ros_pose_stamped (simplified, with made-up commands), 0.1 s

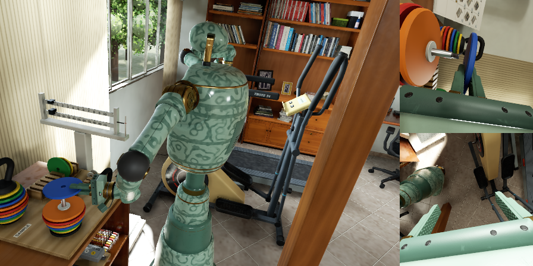R 85 -597 466, 0 0 -100, 0 -100 0, 110. L 325 472 199, 91 40 -3, 4 -2 100, 10. Base. Camera -352 1074 853, 29 -87 -41, -92 -37 12
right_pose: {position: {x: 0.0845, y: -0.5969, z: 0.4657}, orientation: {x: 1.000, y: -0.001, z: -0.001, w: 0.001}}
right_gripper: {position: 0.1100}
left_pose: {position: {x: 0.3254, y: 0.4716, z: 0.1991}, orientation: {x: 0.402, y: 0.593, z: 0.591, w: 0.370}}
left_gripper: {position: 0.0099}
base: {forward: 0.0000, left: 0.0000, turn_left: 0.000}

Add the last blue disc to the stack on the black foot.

right_pose: {position: {x: 0.0842, y: -0.5979, z: 0.4652}, orientation: {x: 1.000, y: -0.001, z: -0.001, w: 0.001}}
left_pose: {position: {x: 0.3143, y: 0.4856, z: 0.1968}, orientation: {x: 0.390, y: 0.590, z: 0.599, w: 0.375}}
left_gripper: {position: 0.0000}
base: {forward: -0.0001, left: 0.0001, turn_left: 0.000}
